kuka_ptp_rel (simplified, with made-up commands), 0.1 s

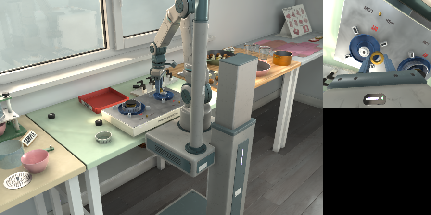R joints 8 5 -3 135 1 41 -42, 375 -63 121, -1 0 -100, -50 86 1, 38. Torso joints 481. Base. Camera -801 1013 795, 66 -61 -44, -69 -73 -1

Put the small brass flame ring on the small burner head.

PTP_REL {A1 0.98, A2 0.92, A3 -0.63, A4 -0.78, A5 0.21, A6 -0.15, A7 -1.75}
GRIP(26.8)
